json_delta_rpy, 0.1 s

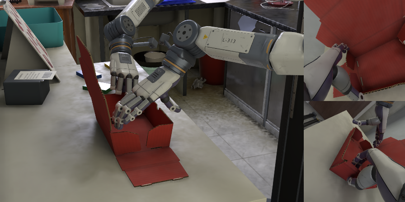R 486 -127 824, 23 14 -96, 15 97 17, 27, tips 15 26 125, 24 68 125, 6 68 125, -10 40 64, -21 39 58. L 511 57 851, 1 -4 -100, -100 1 -1, 96, tips 15 37 106, 21 -129 107, 4 -130 108, -13 -130 104, -30 -124 84. Base. Camera 941 912 1311, -42 -82 -39, -89 46 0

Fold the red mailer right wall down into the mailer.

{"right": {"grip": 0.27}, "left": {"position": {"x": 0.1, "y": 0.1, "z": -4.6}, "rotation": {"roll": 0.0, "pitch": -0.7, "yaw": 0.0}}}
